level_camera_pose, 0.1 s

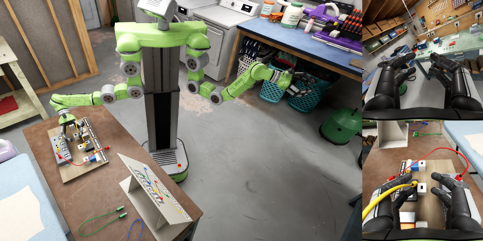R -590 954 763, 50 53 -69, -81 0 -58, 38, tips 18 -29 147, 18 26 147, -18 26 146, -18 -26 147. L 651 535 786, 93 10 -35, -36 48 -80, 29, tips 18 23 147, 18 -23 146, -18 -23 146, -18 23 146. Base. Camera 1078, 4 71 70, 100 -6 0
R353739441550553431419500442038t500500500i500500500m500500500r500500500 L663634446593510465464548420029t500500500i500500500m500500500r500500500 B500500500

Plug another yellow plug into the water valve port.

R352736441545561435418499443035t500503499m500500501 L663634447593510464464548420029t500501500
